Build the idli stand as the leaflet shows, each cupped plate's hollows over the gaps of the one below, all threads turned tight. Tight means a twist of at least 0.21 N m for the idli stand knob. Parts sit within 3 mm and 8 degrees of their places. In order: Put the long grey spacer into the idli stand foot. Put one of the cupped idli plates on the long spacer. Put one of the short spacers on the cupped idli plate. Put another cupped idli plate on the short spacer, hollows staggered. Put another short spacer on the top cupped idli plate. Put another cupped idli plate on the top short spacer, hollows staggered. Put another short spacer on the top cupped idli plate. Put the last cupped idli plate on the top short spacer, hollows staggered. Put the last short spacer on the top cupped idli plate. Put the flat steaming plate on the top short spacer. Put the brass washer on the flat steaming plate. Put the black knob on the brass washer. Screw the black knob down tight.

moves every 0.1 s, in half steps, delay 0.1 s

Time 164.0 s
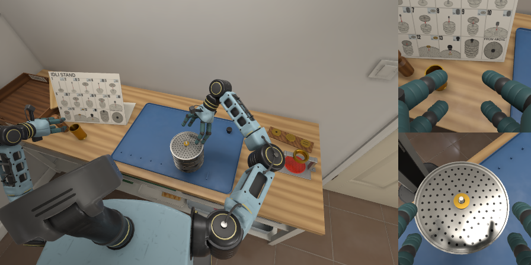C554 R487667373447580471452500588092t519446631i519554631m481553631r481446632e548645321 L337657381505564576600500494034t519525631i519475631m481474631r481526631e336679289

R563542557497546508500t500512500i500488500m500488500r500510499e525508477
R563542557498548507500t500512500i500487500m500488500r500511500e524512478
R562544555498548507500t500511500i500488500m500488500r500511500
R562546555500548506500t500510500i500489500m500489500r500512500
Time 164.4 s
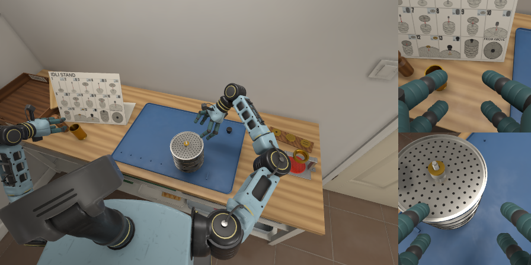C554 R495673381438577483474500596067t519459631i519542631m481542631r481456631e551646319 L337657381505564576600500494034t519525631i519475631m481474631r481526631e336680290

R562546553501548508500t500505500i500495500m500495500r500510500
R562548553501548508500t500503500i500496500m500496500r500505500
R562548553501548508500t500502500i500497500m500497500
R562550553503550507500t500507498i500490498m500489498r500508498
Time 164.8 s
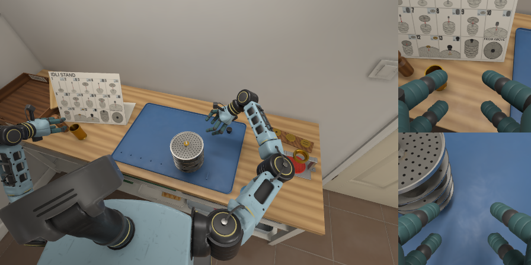C554 R507682392432573503504500600049t519468631i519533631m481533631r481467631e555651315 L337657381505564576600500494034t519525631i519475631m481474631r481526631e336680290

R561552551503550507500t500503499i500496499m500496499r500505499
R558552550503548507500t500499500i500501500m500501500r500501500
R558552550503548507500
R558552550505548507500
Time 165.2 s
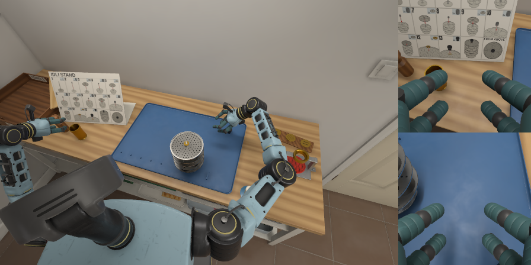C554 R517691402432570522532501595042t519471631i519529630m481529631r481471631e556654312 L337657381505564576600500494034t519525631i519475631m481474631r481526631e336680290

R558554548505550507500
R554552545505546507500r500499500
R548548539504542505500
R535536529503532503500
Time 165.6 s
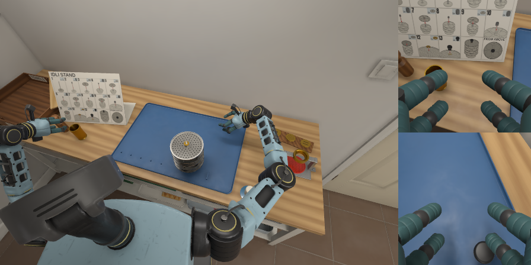C554 R526698409437567539553501585046t519469631i519531631m481531631r481470631e556657311 L337657381505564576600500494034t519525631i519475631m481474631r481526631e336680290

R522520517
hold
hold
R499498498
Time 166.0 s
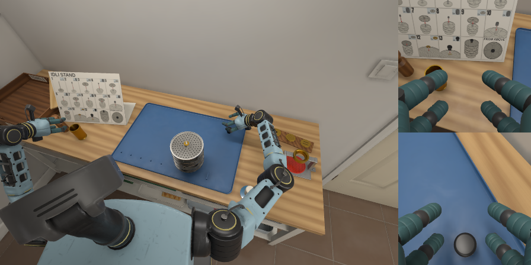C554 R531703414442566548564501576046t519469631i519531631m481531631r481469631e555659311 L337657381505565576600500494034t519525631i519475631m481474631r481526631e336680290

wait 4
R497498499
hold
hold
hold
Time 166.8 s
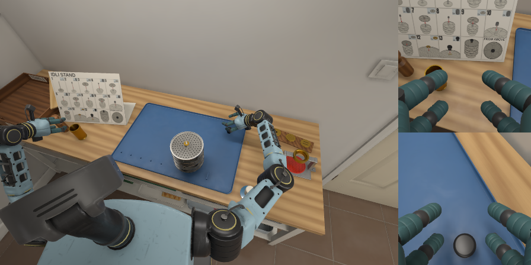C554 R530703414442566549565500576046t519469631i519531631m481531631r481469631e555659311 L337657381505564576600500494034t519525631i519475631m481474631r481526631e336680290

hold
R500520496
R500542496
R501554497
R499552498
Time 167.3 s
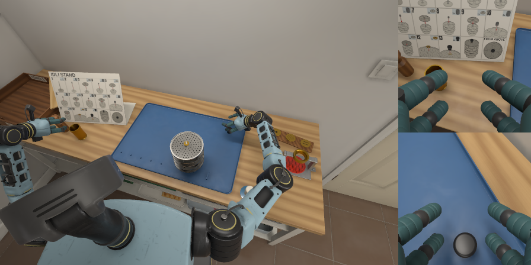C554 R530707414442566549565500576046t519469631i519531631m481531631r481469631e554661311 L337657381505564576600500494034t519525631i519475631m481474631r481526631e336680290

R501534497
Re495500504
hold
R501500497
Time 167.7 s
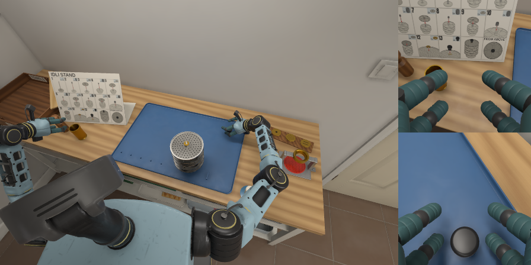C554 R530713414442566548565500576046t519469631i519531631m481531631r481469631e553663312 L337657381505565576600500494034t519525631i519475631m481474631r481526631e336679290

hold
hold
Rm500489501r500511501
Rm500484497r500516497
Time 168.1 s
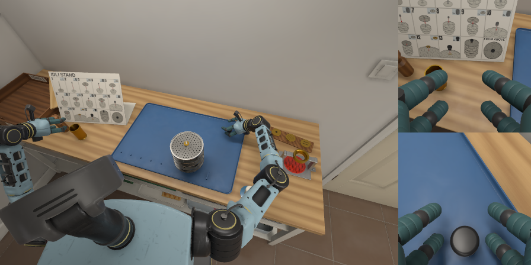C554 R530713414442566549565500576046t519469631i519531631m481529631r481471631e553662312 L337657381505565576600500494034t519525631i519475631m481474631r481526631e336680290

Rm500484497r500517497
Rm500484496r500516496
Rm500483494r500517494
Rr500517493
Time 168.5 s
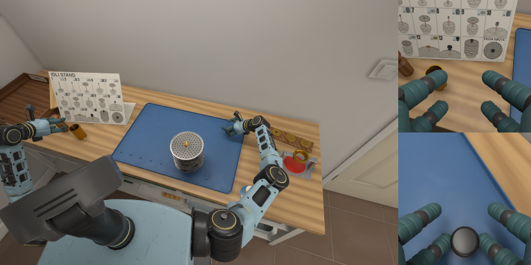C554 R530713414442566549565500576046t519469631i519531631m481521631r481479631e553662312 L337657381505564576600500494034t519525631i519475631m481474631r481526631e336680290

Rm500483493
hold
Rr500517494
hold
hold
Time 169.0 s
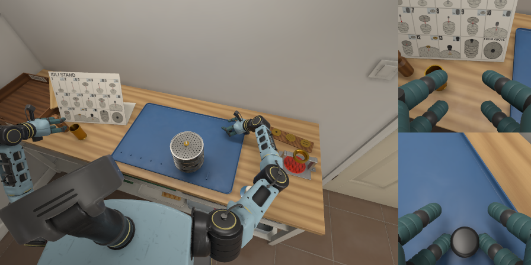C554 R530713414442566549565500576046t519469631i519531631m481520630r481480630e553662312 L337657381505564576600500494034t519525631i519475631m481474631r481526631e336680290

R499470496
R495442493502498499500
R480410478502486499500
R461392460500470500500
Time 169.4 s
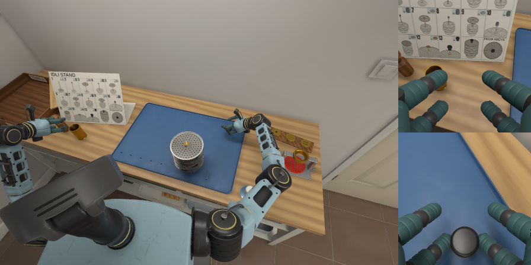C554 R530707413442566548564500577046t519469631i519531631m481520630r481480630e554661311 L337657381505565576600500494034t519525631i519475631m481474631r481526631e336680290

R442386441500456500500
R427386428500446500500
R419392420501438502500
R414396413499434503500e499466513
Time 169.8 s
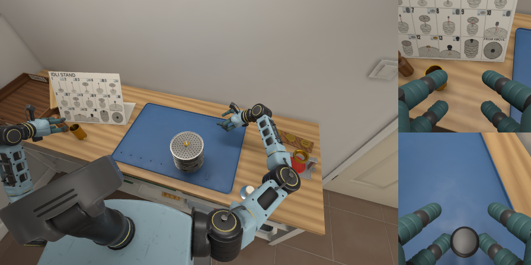C554 R518687402431566531540499592046t519469631i519531631m481520630r481480630e559654309 L337657381505565576600500494034t519525631i519475631m481474631r481526631e336680290

R414400411498432501500
R411402410498430501500
R408408407498430501500
R405412406500428500500
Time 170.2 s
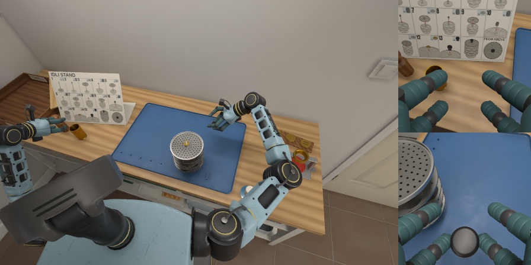C554 R505673390425566506508499600046t519469631i519531631m481520630r481480630e558650311 L337657381505564576600500494034t519525631i519475631m481474631r481526631e336679289

R405426404498430501500
R407442405498432501500
R419464418499442503500
R435484433499454503500
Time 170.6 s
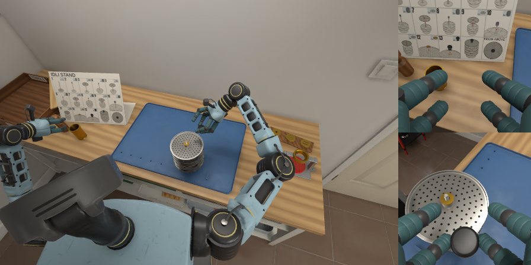C554 R487661372429566475466500594046t519469631i519531631m481520630r481480630e552647318 L337657381505565576600500494034t519525631i519475631m481474631r481526631e336679289

R460496458499472503500
hold
R494500490500494500500
hold
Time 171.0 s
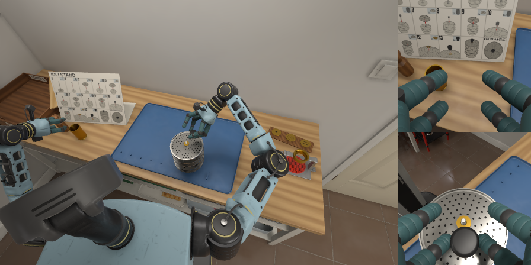C554 R482661367433566466455500589046t519469631i519531631m481520630r481480630e550648320 L337657381505565576600500494034t519525631i519475631m481474631r481526631e336679289

hold
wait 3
R503500497
hold
hold
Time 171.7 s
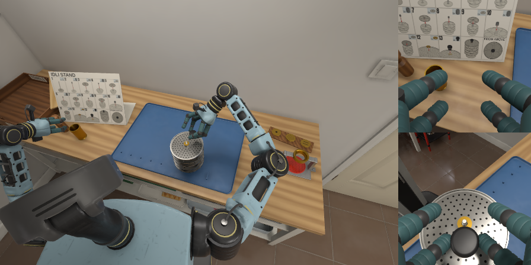C554 R482661367433566466455500589046t519469631i519531631m481520630r481480630e550648320 L337657381505565576600500494034t519525631i519475631m481474631r481526631e336679289

hold
R491500493
R480500486e499496503
R470500479
R468498478
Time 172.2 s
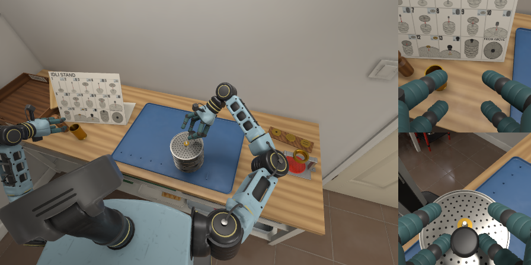C554 R480661366433566466455500589046t519469631i519531631m481520630r481480630e550648320 L337657381505565576600500494034t519525631i519475631m481474631r481526631e336679290

R469500480
R474506482
R482512488
R493518492
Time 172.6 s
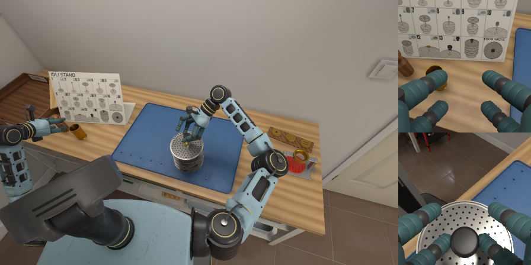C554 R475661363433566466455500589046t519469631i519531631m481520630r481480630e550648320 L337657381505565576600500494034t519525631i519475631m481474631r481526631e336679290

R499520496
R501522497
hold
R501508497
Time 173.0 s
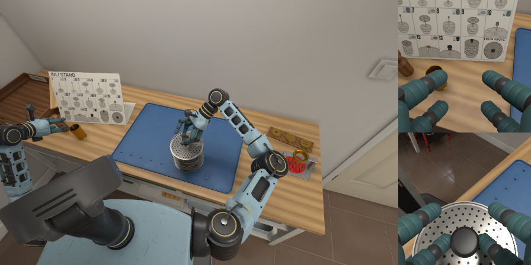C554 R474664363433566466455500589046t519469631i519531631m481520630r481480630e550650319 L337657381505565576600500494034t519525631i519475631m481474631r481526631e336679290

hold
hold
Rm500505500r500497500
Rm500513500r500487500
hold
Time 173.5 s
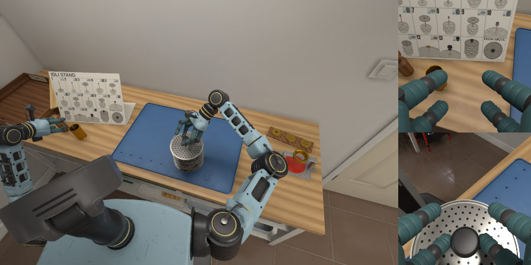C554 R474666363433566466455500589046t519469631i519531631m481525630r481477630e550650319 L337657381505564576600500494034t519525631i519475631m481474631r481526631e336679290

Rm500513499r500487499
Rm500504500r500495500
Rm500500501r500500501
Rm500497501
Rr500502501
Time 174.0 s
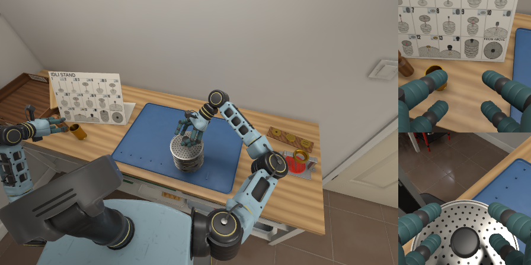C554 R474666363433566466455500589046t519469631i519531631m481534630r481466630e550650319 L337657381505565576600500494034t519525631i519475631m481474631r481526631e336679290

hold
Rm500499500r500501500
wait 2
R502480499
R504460500
R510438503
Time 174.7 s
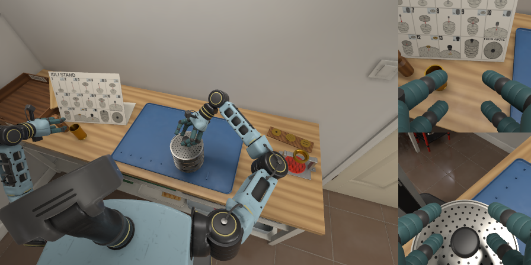C554 R474665363433566466455500589046t519469631i519531631m481532631r481468631e550650319 L337657381505565576600500494034t519525631i519475631m481474631r481526631e336679290

R517426504
R519426505
R517438506
R511458502
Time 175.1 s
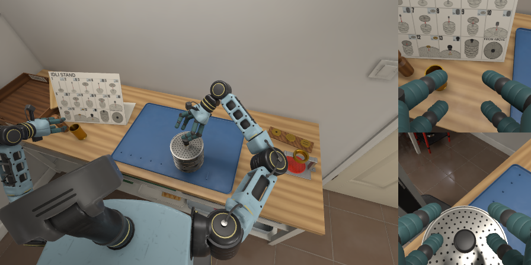C554 R477653364433566466455500589046t519469631i519531631m481532631r481468631e549645321 L337657381505564576600500494034t519525631i519475631m481474631r481526631e336679290

hold
hold
hold
hold
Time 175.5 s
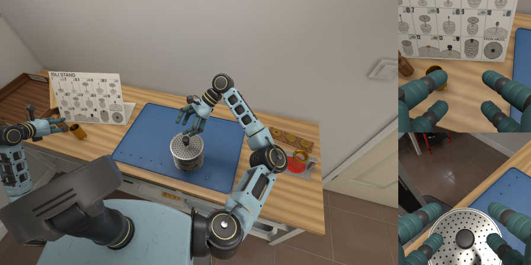C554 R477649365433566466455500589046t519469631i519531631m481532631r481468631e548644322 L337657381505565576600500494034t519525631i519475631m481474631r481526631e336679290

hold
R501500497503498501500
R501500497509492501500e500494500
R499502496519482503500
R496502495530470505500e497484503
R493502494542458507500
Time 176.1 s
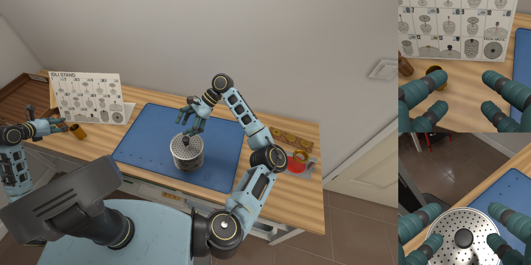C554 R477649364434567466449494586046t519469631i519531631m481532631r481468631e548643322 L337657381505565576600500494034t519525631i519475631m481474631r481526631e336679290

R493502492553446509500e492482507
R492502490560434511500e490482508
R492504490566422511500e490474508
R490506491573410510500e487472510
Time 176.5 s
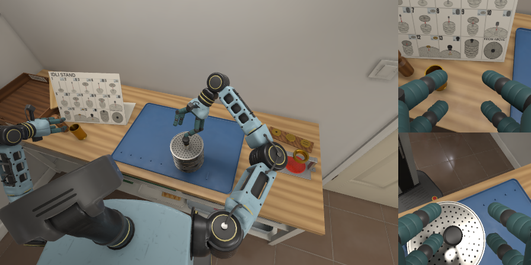C554 R476650364440573468430472565046t519469631i519531631m481532631r481468631e547640323 L337657381505564576600500494034t519525631i519475631m481474631r481526631e336679290

R491504493577398511500e485470510
R493504492577388511500e483468511
R495504493576380509500e486468508
R495504493574374508500e484468508
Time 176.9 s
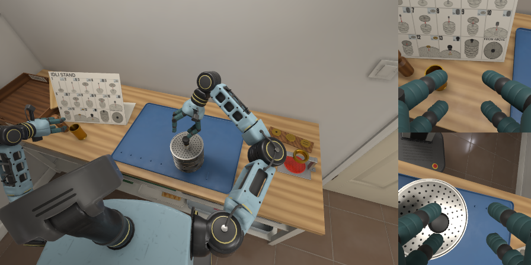C554 R475651363453584472412452502046t519469631i519531631m481532631r481468631e545636324 L337657381505564576600500494034t519525631i519475631m481474631r481526631e336679289

R498502494569370505500e485466506
R500502496565366500500e483468507
R501500497559366498500e484464504
R502498499552368495500e483466505
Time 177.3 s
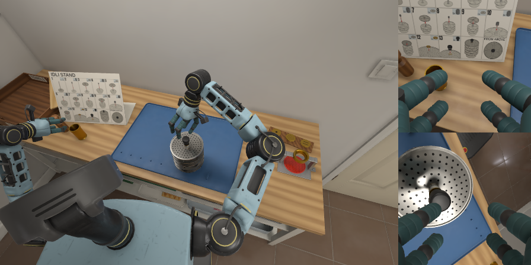C554 R474652363469593480442465427046t519469631i519531631m481532631r481468631e543630325 L337657381505565576600500494034t519525631i519475631m481474631r481526631e336679289

R504496500544374491500e483470505
R506496500537382490500e487470501
R506496500532390488500
R506496500525402488500e489474500
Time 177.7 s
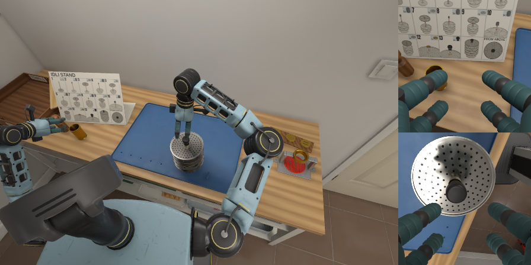C554 R475652363485598489508490401046t519469631i519531631m481532631r481468631e540625326 L337657381505564576600500494034t519525631i519475631m481474631r481526631e336679290

R507496502521414488500
R507496502515428488500e491480499
R504496500511444489500
R504496499508462493500
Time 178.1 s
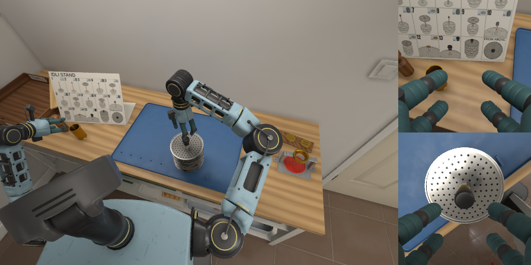C554 R476652364497600498560500420046t519469631i519531631m481532631r481468631e539621326 L337657381505564576600500494034t519525631i519475631m481474631r481526631e336679290

R504498499505478496500
hold
R503498497500496500500
hold
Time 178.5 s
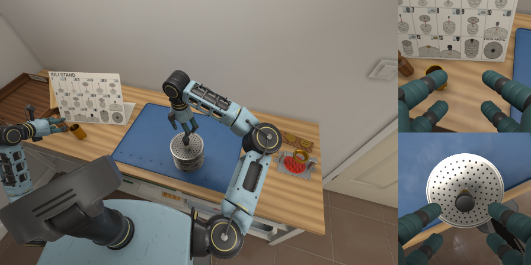C554 R476651364500600500570500429046t519469631i519531631m481532631r481468631e538620326 L337657381505565576600500494034t519525631i519475631m481474631r481526631e336679290

hold
R501500497
R501502497t500505500i500496500m500495500r500505500
R503522497
R503546497t500512497i500481495m500481495r500519495e512514497
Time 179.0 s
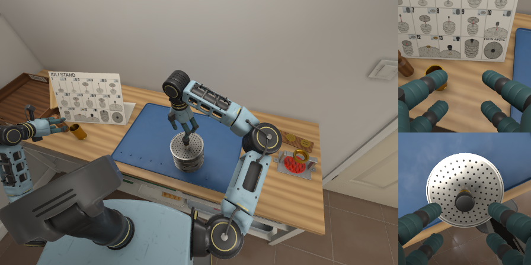C554 R476651364500600500570500429045t519470631i519531631m481531631r481469631e538620326 L337657381505564576600500494034t519525631i519475631m481474631r481526631e336679290

R504564499t500505500i500495500m500495500r500505500
R502572499t500504501i500497501m500496501r500504501
R502568499t500500501i500499501m500498501r500502501
R503560497t500514495i500478492m500478492r500522492
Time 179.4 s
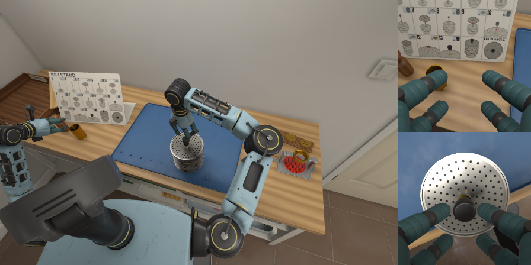C554 R476662364500600500570500429027t519478631i519522630m481521631r481479631e540625326 L337657381505564576600500494034t519525631i519475631m481474631r481526631e336679290

R503540497t500504499i500495499m500495499r500506499
Rt500498501i500503501m500504501r500496501
Ri500511504m500512504r500488504
Ri500508503r500490503
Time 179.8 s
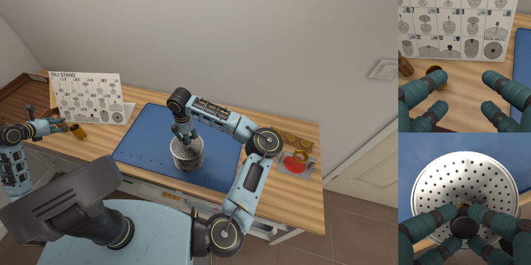C554 R476668364500600500570500429013t519484629i519513628m481513629r481488629e541627326 L337657381505564576600500494034t519525631i519475631m481474631r481526631e336679290

Ri500503501m500503501r500496501
Rr500499500
Rt500504500i500495500m500495500r500505500
hold
